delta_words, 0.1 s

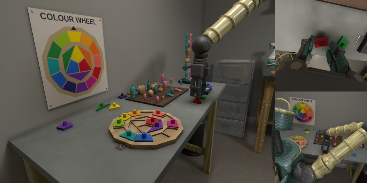R 301 242 797, 0 100 0, 69 0 73, 47. Base. Camera 297, -1 27 96, 100 4 0

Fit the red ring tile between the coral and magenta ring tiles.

R left 1 down 12 near 1 tipaway 0 close 22 B500500500
